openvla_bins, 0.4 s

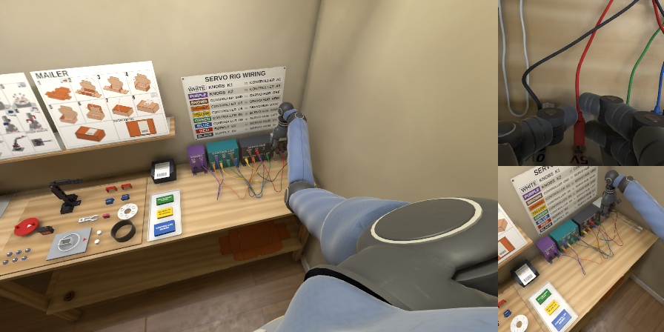R 181 -90 1274, 0 70 71, -97 17 -18, 2, tips 0 -15 176, 15 6 178, -15 14 177. Base. Head -34 45. Camera 943, 0 -70 -71

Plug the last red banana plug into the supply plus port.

126 123 131 128 128 128 0 128 135 124 128 123 125 128 123 126 128 128 128 128 128
